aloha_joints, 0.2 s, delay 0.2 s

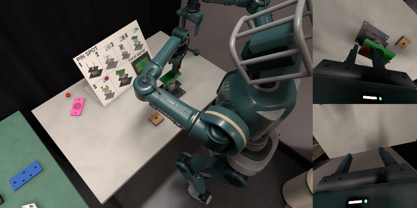R joints 115 47 -107 84 -73 94 -50, 513 -287 1027, 0 1 -100, 100 -9 0, 80. L joints 94 7 -83 89 -86 97 -86, 416 -44 973, 0 0 -100, -19 98 1, 40. Torso joints 343. Base. Camera 1 602 1767, 37 -43 -83, -76 -65 0
[1.641, 0.124, -1.455, 1.561, -1.501, 1.700, -1.506, 0.36, 2.009, 0.820, -1.863, 1.460, -1.276, 1.637, -0.871, 0.73, 0.343, 0.000, 0.000, 0.000]

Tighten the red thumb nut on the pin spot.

[1.659, 0.126, -1.476, 1.563, -1.485, 1.685, -0.559, 0.36, 2.009, 0.820, -1.863, 1.460, -1.276, 1.636, -0.871, 0.73, 0.343, 0.000, 0.000, 0.000]
